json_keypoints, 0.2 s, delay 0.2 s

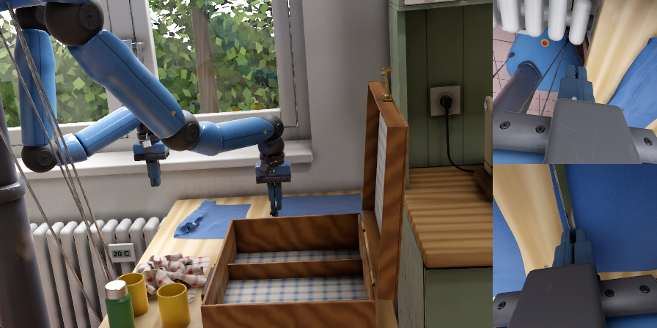R 586 -29 37, 0 1 -100, 84 -54 -1, 6. L 329 237 99, 0 0 -100, 84 -54 0, 2. Base. Camera -185 -1514 659, 41 87 -28, 89 -45 -10
{"right": {"points": [586.3, -30.2, 156.8, 575.0, -22.2, 36.9, 597.2, -36.3, 36.8]}, "left": {"points": [328.9, 237.5, 218.8, 338.1, 231.4, 98.8, 319.6, 243.4, 98.8]}, "base": [0.0, 0.0, 0.000]}

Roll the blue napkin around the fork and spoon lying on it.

{"right": {"points": [594.8, -36.5, 140.0, 586.7, -30.3, 20.0, 604.0, -41.3, 20.0]}, "left": {"points": [328.8, 237.6, 218.7, 339.6, 230.4, 98.7, 317.8, 244.6, 98.8]}, "base": [0.0, -0.1, 0.000]}
